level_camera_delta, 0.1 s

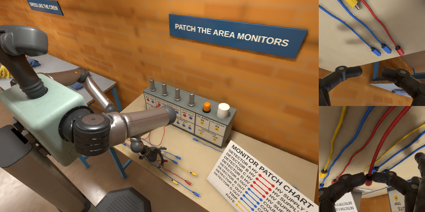R -69 1022 592, 57 82 6, -4 -4 100, 8, tips 0 -18 130, 23 78 145, 0 7 133, -23 78 145. L -438 984 915, -4 81 58, -98 8 -18, 29, tips 0 24 129, 23 -99 132, 0 -22 131, -23 -101 131. Base. Camera 1071, -6 68 73, 100 9 0

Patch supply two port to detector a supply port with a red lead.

R500500500500500500492t500511494i500500500m500483488r500499500 L500501500500500500498t500499500i500497497m500501500r500498498 B500500500
